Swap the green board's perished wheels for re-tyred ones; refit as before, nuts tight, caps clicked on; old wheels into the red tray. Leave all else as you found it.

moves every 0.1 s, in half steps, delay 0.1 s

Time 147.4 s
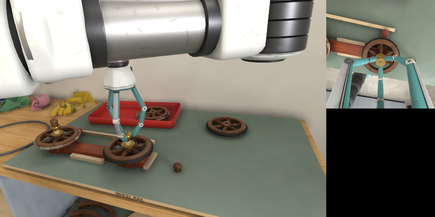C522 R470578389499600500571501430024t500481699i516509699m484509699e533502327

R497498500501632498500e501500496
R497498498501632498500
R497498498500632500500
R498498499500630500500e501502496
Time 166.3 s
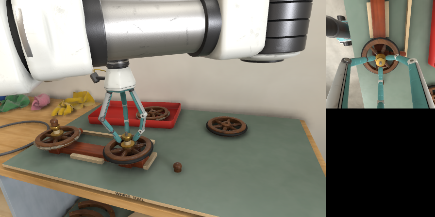C522 R470579389500600500573500569037t500475699i521512699m478513699e533503327

R497498498500364500500e501498496
R497498498500366500500
R497496500500384500500
R497496500500408500500
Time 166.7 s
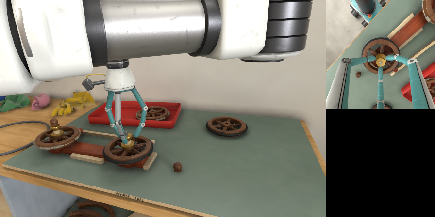C522 R470579389500600500495500600037t500475699i521512699m478513699e533502327

R497498500500444500500
hold
hold
hold
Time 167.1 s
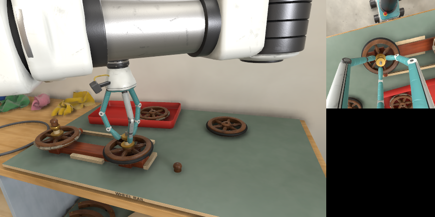C522 R470579389500600499454500589037t500475699i521512699m478513699e533503327

hold
R497498498501504498500t500504500i496498500m504497500
R497498498501510498500m508495500
R497496498500518500500t500504500i496498500m504498500
R498496499500528500500t500504500i496498500m504498500e503494492
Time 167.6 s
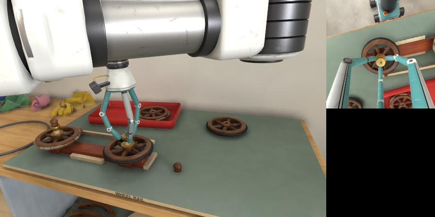C522 R470579389500600500456500590030t500478699i519511699m482510699e533503328

R498498499500550500500t500504500i496497500m499500500
R498498499500574500500t500499500i499500500
R497498498500600500500t500504499i492497498m506496498
R497498500500618500500t500509497i486494495m514492495
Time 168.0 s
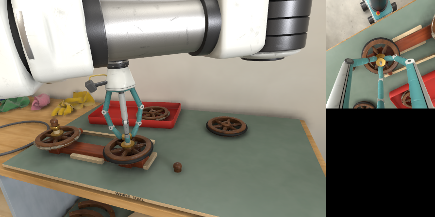C522 R470578389500600500484500599027t500480699i518509700m482511700e533502327

R497498500500630500500t500507498i488496496m510494497e502502491
R498498499500634500500t500508498i487495496m510492497
R498498499500636500500t500509497i485495495m511491496
R497500498500636500500t500511496i483494494m513491495e503500492
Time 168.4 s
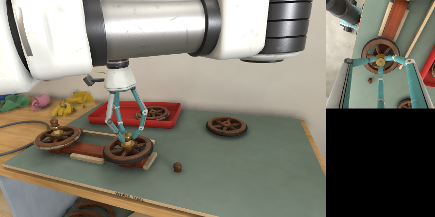C522 R470578389499600500558500581025t500481699i517508700m484510699e533503327

R498498499500634500500i482494494m514490495
R498498499500634500500t500512496i482493493m515489494
R498498499500634500500m516489494
R497498498500636500500i482493494e501498496
